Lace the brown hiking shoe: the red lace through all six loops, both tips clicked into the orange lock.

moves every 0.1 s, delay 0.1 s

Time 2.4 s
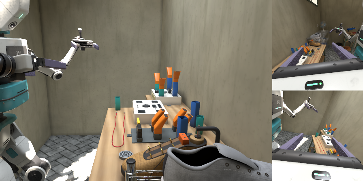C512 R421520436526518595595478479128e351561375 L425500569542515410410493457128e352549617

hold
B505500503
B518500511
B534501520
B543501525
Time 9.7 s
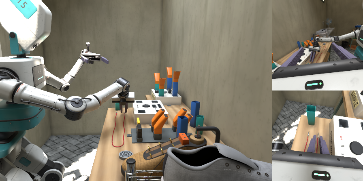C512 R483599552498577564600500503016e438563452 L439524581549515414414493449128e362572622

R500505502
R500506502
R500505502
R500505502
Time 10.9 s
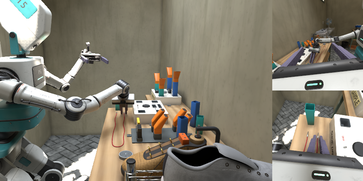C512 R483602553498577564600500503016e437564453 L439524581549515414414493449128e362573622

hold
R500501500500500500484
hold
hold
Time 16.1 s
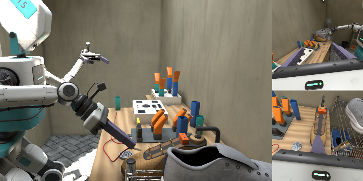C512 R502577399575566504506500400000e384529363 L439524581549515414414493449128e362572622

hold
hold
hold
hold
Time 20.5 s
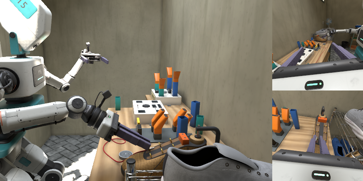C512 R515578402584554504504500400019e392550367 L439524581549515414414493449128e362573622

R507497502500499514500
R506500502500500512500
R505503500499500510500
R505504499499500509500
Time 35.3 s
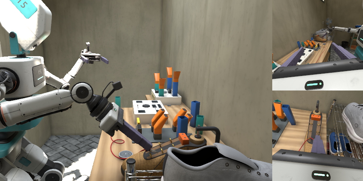C512 R515575392575566504505500400000e394546367 L439524581549515414414493449128e362572622

hold
hold
hold
hold
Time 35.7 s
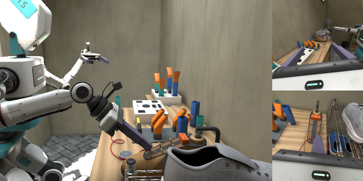C512 R515575392575566504505500400000e394546367 L439524581549515414414493449128e362572622

hold
hold
hold
hold
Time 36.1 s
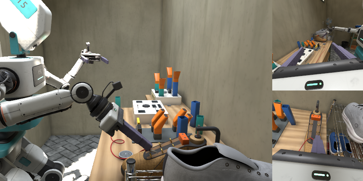C512 R515575392575566504505500400000e394546367 L439524581549515414414493449128e362572622

hold
hold
hold
hold
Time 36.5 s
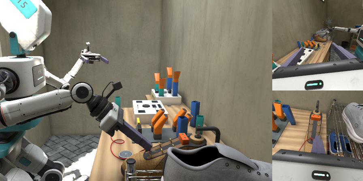C512 R515575392575566504505500400000e394546367 L439524581549515414414493449128e362572622

hold
hold
hold
hold
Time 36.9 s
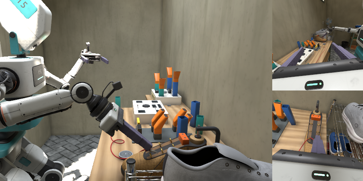C512 R515575392575566504505500400000e394546367 L439524581549515414414493449128e362572622

hold
hold
hold
hold
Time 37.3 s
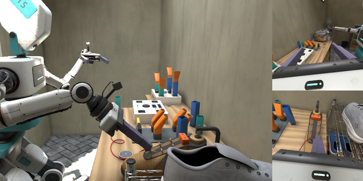C512 R515575392575566504505500400000e394546367 L439524581549515414414493449128e362572622

hold
hold
hold
hold
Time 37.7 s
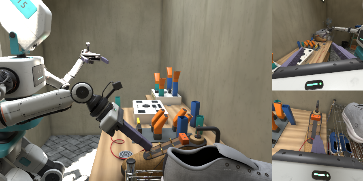C512 R515575392575566504505500400000e394546367 L439524581549515414414493449128e362572622

hold
hold
hold
hold
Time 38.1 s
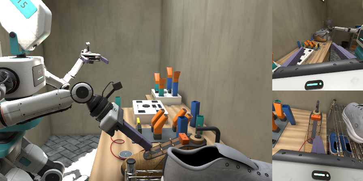C512 R515575392575566504505500400000e394546367 L439524581549515414414493449128e362572622

hold
hold
hold
R502501501500500495500
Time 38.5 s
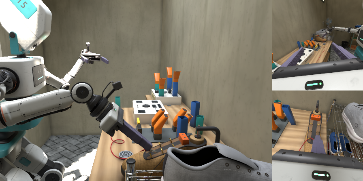C512 R515575392576565504505500400000e394546367 L439524581549515414414493449128e362572622

R503503502500500491500
R503503503500500489500
R503502503500500489500
R505502502500499490500
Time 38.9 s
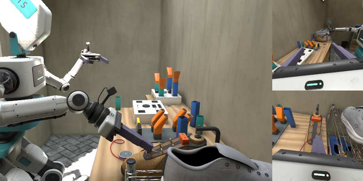C512 R516576394585552504505500400000e389540364 L439524581549515414414493449128e362572622

R508501501500499492500
R511501499501500492500
R511502499501500491500
R510502499500500490500
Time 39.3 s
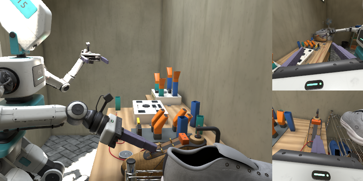C512 R521577394592540505506500400000e389542364 L439524581549515414414493449128e362572622

R509501499500500490500
R505500499500500494500
R502499500500500498510
R501499500500500500509
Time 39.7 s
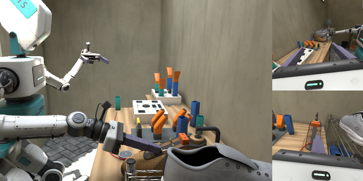C512 R523577393594533505506500400000e389546365 L439524581549515414414493449128e362572622

R501500500500501500500
hold
R500499500500500501503
R501495498500500507500
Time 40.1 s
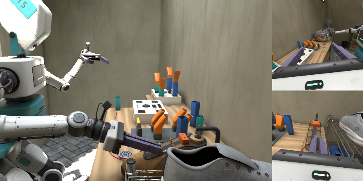C512 R523577393594535505505500400008e389547365 L439524581549515414414493449128e362572622

R501493496499501513508
R503493498499500515500
R505496500500499515511
R507497500500499515500
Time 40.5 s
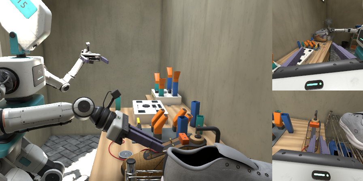C512 R525574392584555504505500400019e396548368 L439524581549515414414493449128e362572622

R507497500499500515500
R506499500499500513500
R505503500500500511500
R504505499500501509500
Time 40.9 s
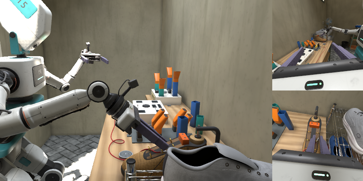C512 R527574393573569504506500400019e408552375 L439524581549515414414493449128e362572622

R504505499499501508500
R503503500499500506500
hold
hold
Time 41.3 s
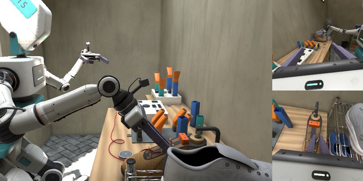C512 R528575393566575504506500400019e414551379 L439524581549515414414493449128e362572622

hold
hold
R500500499500500500504
hold
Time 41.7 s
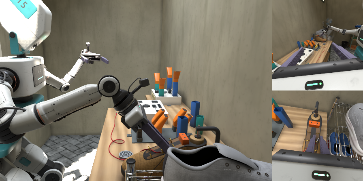C512 R528575393566575504506500400022e414551379 L439524581549515414414493449128e362572622

hold
hold
hold
R501502500500500501500
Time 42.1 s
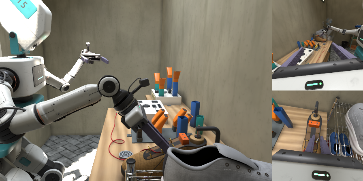C512 R528575393566575504506500400023e414551379 L439524581549515414414493449128e362572622

R502504500
R502504500500500501500
R501503500
hold
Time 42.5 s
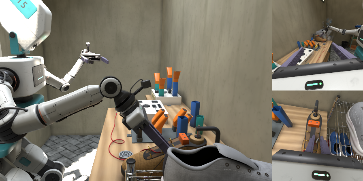C512 R529577392565576504506500400023e415552380 L439524581549515414414493449128e362572622

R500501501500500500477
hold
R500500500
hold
